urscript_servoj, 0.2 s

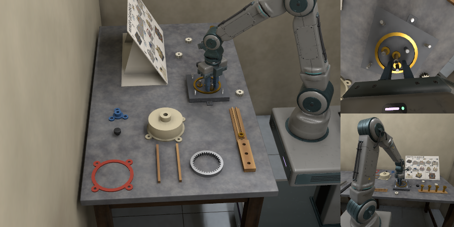R joints 28 12 3 121 -1 46 35, 417 -172 34, -1 0 -100, -86 -50 0, 27. Torso joints 410. Base. Camera 657 1277 1161, -4 -75 -66, -100 5 0
servoj([0.4910, 0.2169, 0.0480, 2.1202, -0.0156, 0.8102, 0.6118])
rq_move(192)
set_torso([0.410])
set_base([0.000, 0.000, 0.0000])

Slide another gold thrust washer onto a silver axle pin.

servoj([0.4886, 0.1694, 0.0492, 2.0840, -0.0120, 0.8942, 0.5994])
set_base([0.000, 0.000, -0.0001])
